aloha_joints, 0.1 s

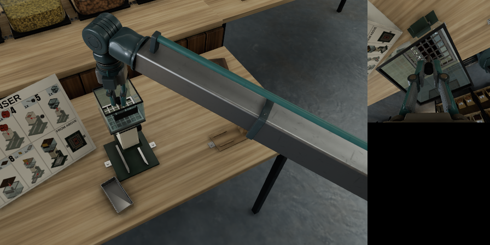R joints -34 102 279 271 0 -101 65, 869 558 1077, 0 0 -100, -51 -86 0, 15. Torso joints 613. Base. Camera 263 692 1750, 53 -30 -79, -49 -87 1
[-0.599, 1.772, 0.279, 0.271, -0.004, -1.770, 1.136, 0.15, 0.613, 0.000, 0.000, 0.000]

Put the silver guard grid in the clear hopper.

[-0.599, 1.772, 0.279, 0.271, -0.004, -1.770, 1.136, 0.32, 0.613, 0.000, 0.000, 0.000]
